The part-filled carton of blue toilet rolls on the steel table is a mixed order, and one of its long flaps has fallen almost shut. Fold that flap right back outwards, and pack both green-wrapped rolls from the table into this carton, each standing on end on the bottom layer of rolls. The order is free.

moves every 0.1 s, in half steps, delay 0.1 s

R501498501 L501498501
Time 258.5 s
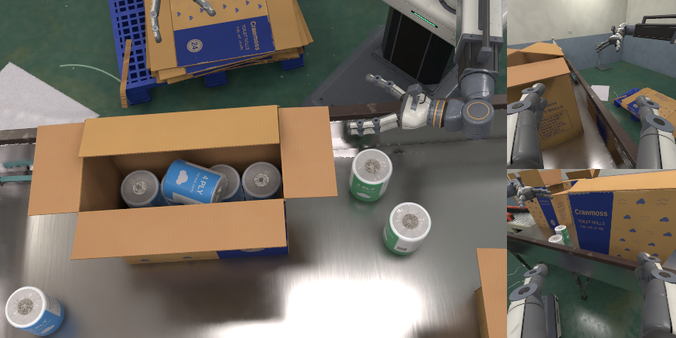C566 R432804480543540419411503454126t500425646i512574647m488574647e429783537 L537799417408521532535514593126t500575645i512426647m488426647e599789422

R501492501 L501494501
R501480501e500484500 L501482501e500484500
R501464501e500468500 L501464501e503466500
R501452501e500454500 L501450501e500454500
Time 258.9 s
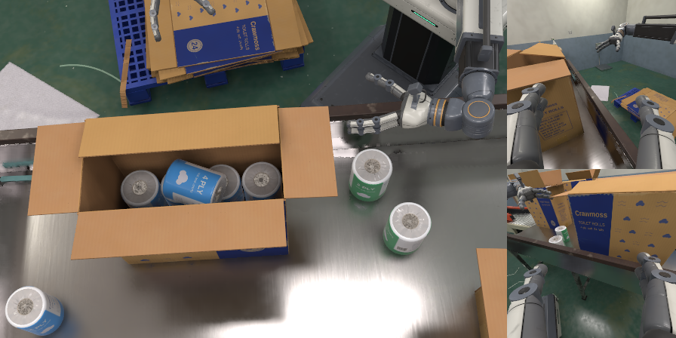C566 R432802480543540419411503454126t500425646i512574647m488574647e429782537 L537797417408521532535514593126t500575645i512426647m488426647e599787422

R501446501e500450500 L501444501e501448499
R501450501e500452500 L501450501e500452500
R501450501e500452500 L501450501e500454500
R501454501e500456500 L501454501e500458500
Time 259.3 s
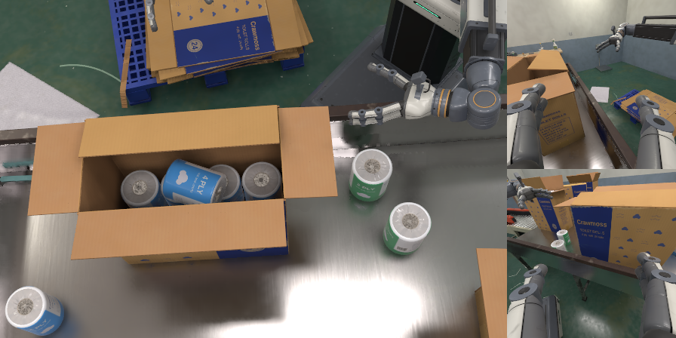C566 R432792480543540419411503454126t500425646i512574647m488574647e429772537 L537787417408521532535514593126t500575645i512426647m488426647e599777422

R501458501e500460500 L501458501e500460500
R501456501e500458500 L501458501e500458500
R501456501e500458500 L501456501e500458500
R501462501e500464500 L501462501e500464500
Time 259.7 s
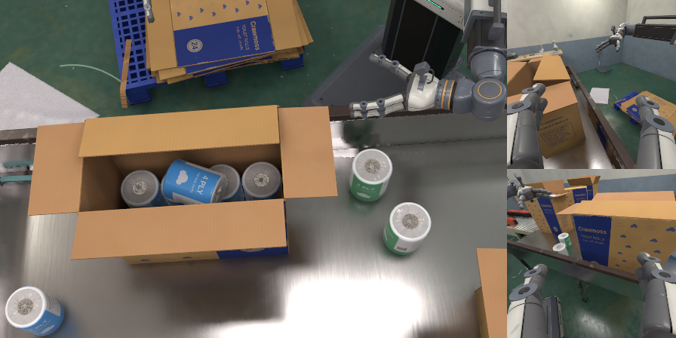C566 R432783480543540419411503454126t500425646i512574647m488574647e429763537 L537778417408521532535514593126t500575645i512426647m488426647e599768422

R501478501e500478500 L501478501e500478500
hold
hold
hold
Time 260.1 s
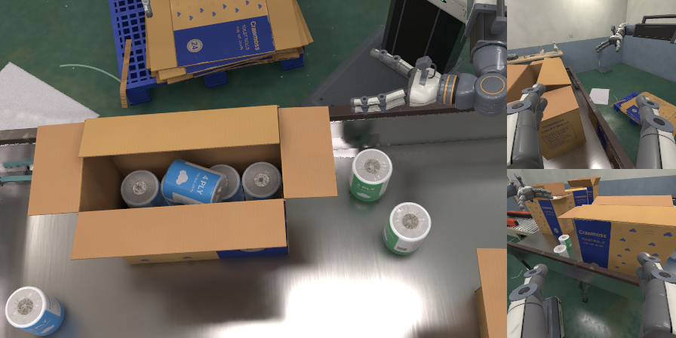C566 R432779480543540419411503454126t500425646i512574647m488574647e429758537 L537775417408521532535514593126t500575645i512426647m488426647e599763422

hold
Lt500502499i500502500m500502500
Lt500514492i500506500m500506500
Lt500519488i500521505m500521505
Lt500517489i500526505m500526505
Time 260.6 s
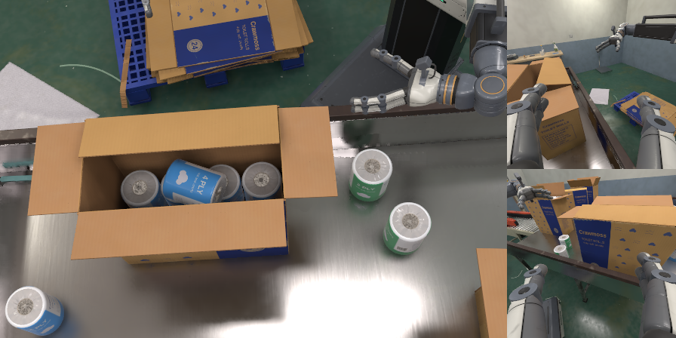C566 R432779480543540419411503454126t500425646i512574647m488574647e429758537 L537774417408521532535514593126t500579643i512429647m488429647e599763422

Li500526503m500526503
Li500526501m500526501
Li500525499m500525499
Li500524497m500524497
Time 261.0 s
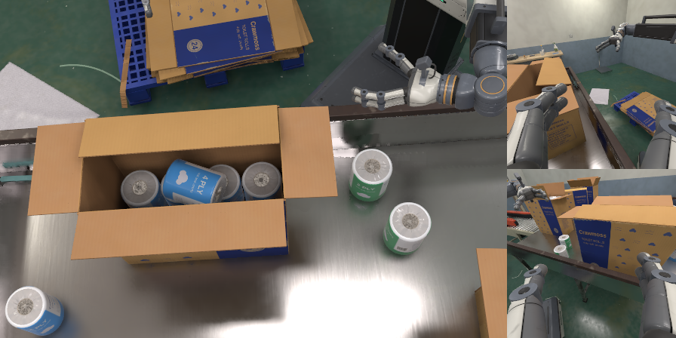C566 R432779480543540419411503454126t500425646i512574647m488574647e429758537 L537774417408521532535514593119t500596633i512459651m488459651e599763422

Li500523496m500523496
Li500517496m500517496
Lt500502499
Lt500503498i500505499m500505499
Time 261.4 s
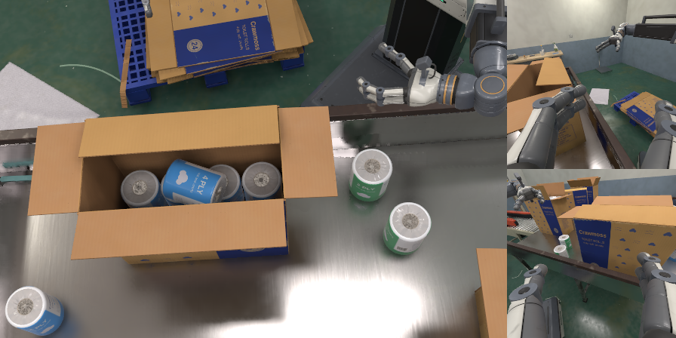C566 R432779480543540419411503454126t500425646i512574647m488574647e429758537 L537774417408521532535514593092t500596632i512487648m488487648e599763422

Lt500503498
Lt500502498
hold
L503496503
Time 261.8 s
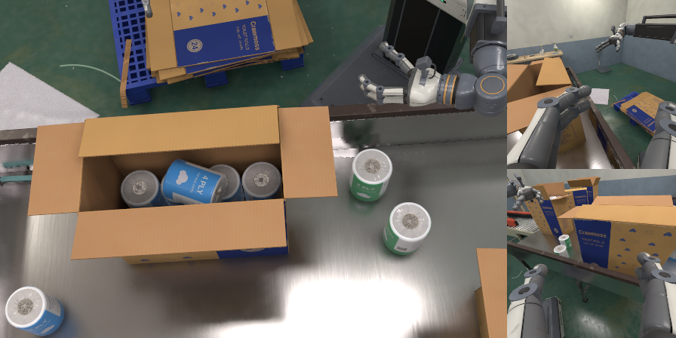C566 R432779480543540419411503454126t500425646i512574647m488574647e429758537 L537774417408521532535514593091t500600630i512492647m488492647e599763422

L503494503
Lt500500501
hold
Lt500499501
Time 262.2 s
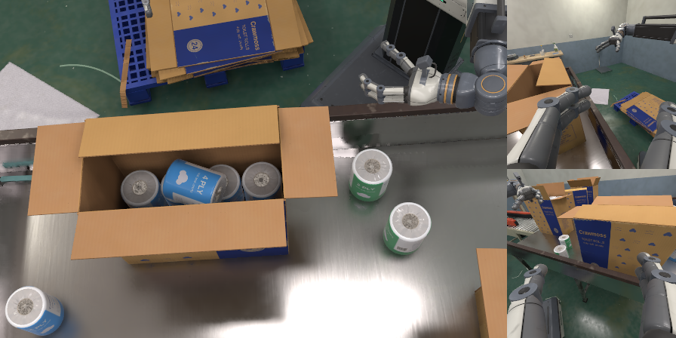C566 R432779480543540419411503454126t500425646i512574647m488574647e429758537 L537774417408521532535514593092t500600630i512492647m488492647e599763423

hold
L493496496503498497500
L478494483507492490500
L460492470512488484500
L447490458514484478500
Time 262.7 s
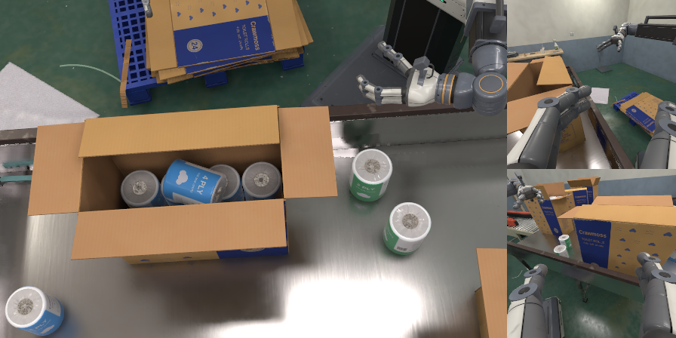C566 R432779480543540419411503454126t500425646i512574647m488574647e429758537 L535774415408523530534511594090t500599631i512492647m488492647e597762422

L438488450517480475500
L433486448518478473500
L435486450518478473500
L435488450517478475500
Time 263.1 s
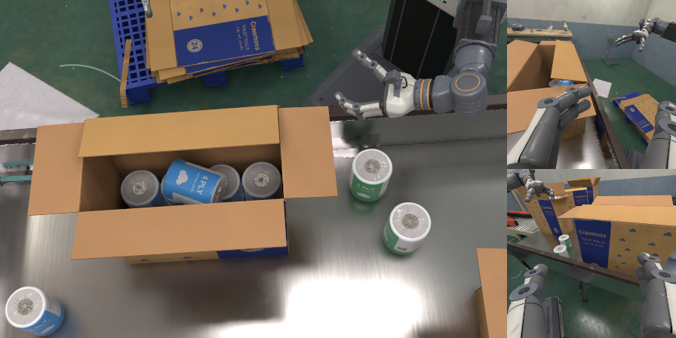C566 R432779480543540419411503454126t500425646i512574647m488574647e429758537 L522772405409536523522495597090t500599631i512492647m488492647e586754416

L436488448517478475500
L435488450518478473500
L433488448517480472500
L433492448516480474500
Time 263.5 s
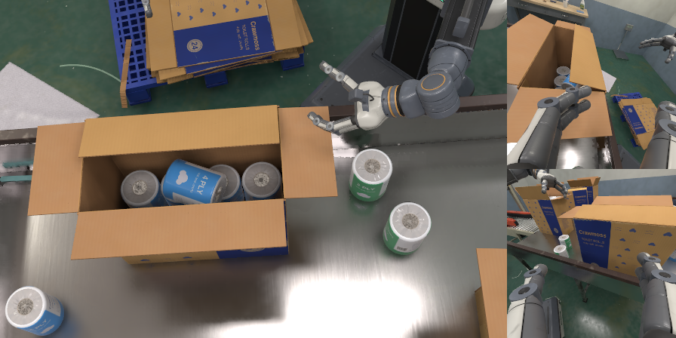C566 R432779480543540419411503454126t500425646i512574647m488574647e429758537 L509771395415551515505480598090t500599631i512492647m488492647e571745408

L435494450517478475500
L435496453517478475500
L441496458516482476500
L454498467512486481500
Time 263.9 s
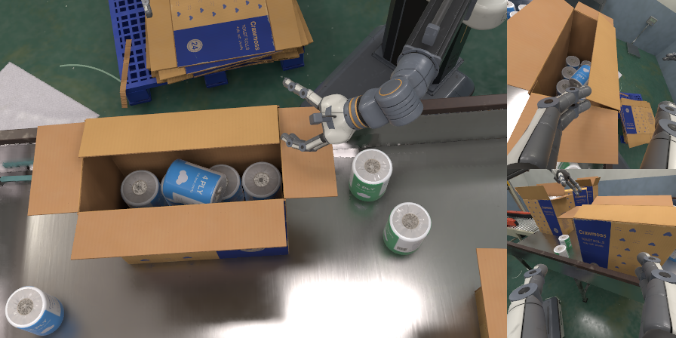C566 R432779480543540419411503454126t500425646i512574647m488574647e429758537 L495771384424565511486468594090t500599631i512492647m488492647e553737399

L475498480507490490500
L491498492
hold
L503496503500500500500
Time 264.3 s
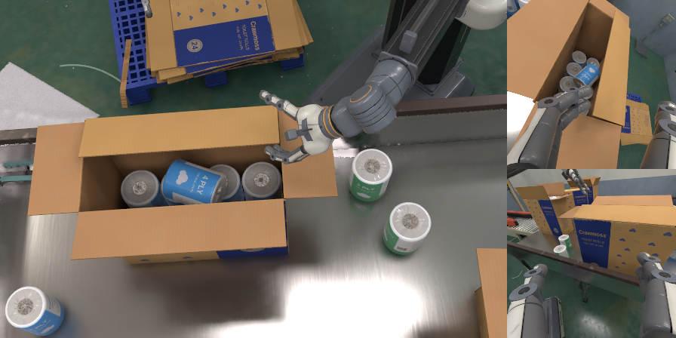C566 R432779480543540419411503454126t500425646i512574647m488574647e429758537 L488771379430571509477465591090t500599631i512492647m488492647e544734394

hold
hold
hold
L487516502
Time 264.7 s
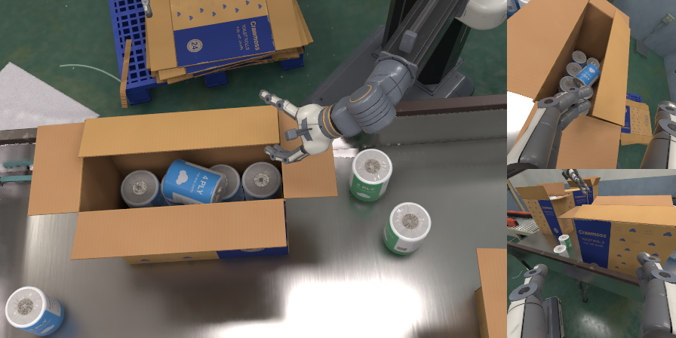C566 R432779480543540419411503454126t500425646i512574647m488574647e429758537 L488771379430571510476465590090t500599631i512492647m488492647e544733394

L472536504
L461550505
L459552507
L462550509
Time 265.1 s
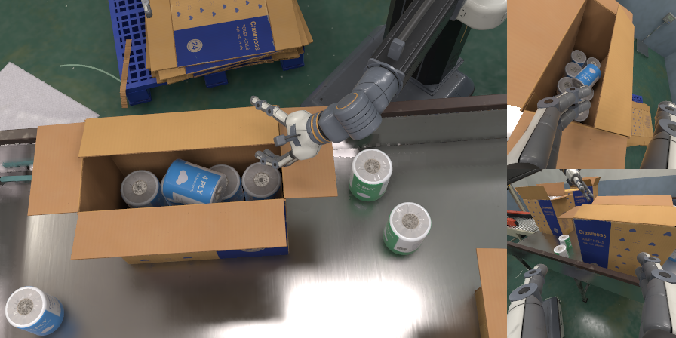C566 R432779480543540419411503454126t500425646i512574647m488574647e429758537 L481779380430571510477465590090t500599631i512492647m488492647e539739395

L466546517
L476532532
L488516546
L496492553
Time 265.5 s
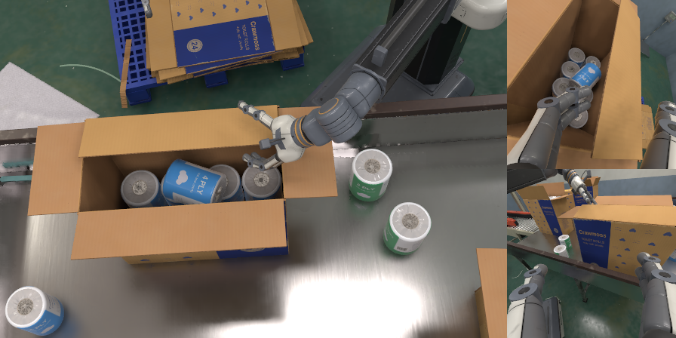C566 R431779480543540419411503454126t500425646i512574647m488574647e429758537 L475788384430571510477465591090t500599631i512492647m488492647e533747398

L500472548
L499448540
L501434538i500501499
L500432548i500502499
